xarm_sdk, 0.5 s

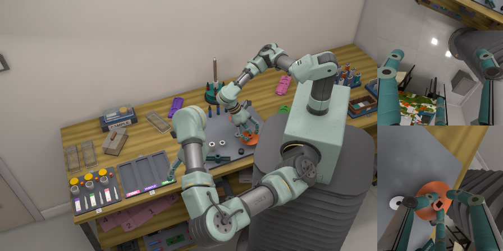R 292 -253 72, -52 3 -86, -58 73 38, 28, tips 0 -12 147, 19 11 146, -27 16 147. L 338 302 463, 0 0 -100, 0 -100 0, 142, tips 0 82 147, 71 -41 147, -71 -41 147. Base. Camera 30 933 1429, 30 -61 -73, -93 -36 -8
right.set_servo_cartesian([291.9, -253.0, 71.7, 156.3, -20.9, -132.6])
right.set_gripper_position(169)
right.move_thumb(0.0, -12.5, 146.8)
right.move_index(19.2, 11.2, 146.1)
right.move_middle(-27.0, 16.3, 146.5)
left.set_servo_cartesian([337.6, 302.5, 463.4, 179.9, 0.1, 0.0])
left.set_gripper_position(850)
left.move_thumb(0.0, 82.0, 146.6)
left.move_index(71.1, -41.0, 146.5)
left.move_middle(-71.1, -41.0, 146.5)
base.move(0.0, 0.0, 0.0)

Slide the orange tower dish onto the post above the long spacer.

right.set_servo_cartesian([321.6, -287.7, 132.6, 166.4, -19.2, -154.6])
right.set_gripper_position(79)
right.move_thumb(0.0, -10.3, 145.1)
right.move_index(19.2, 11.3, 146.1)
right.move_middle(-21.8, 12.3, 144.8)
left.set_servo_cartesian([337.7, 302.4, 463.4, 180.0, 0.1, 0.0])
base.move(-0.2, -0.2, 0.0)
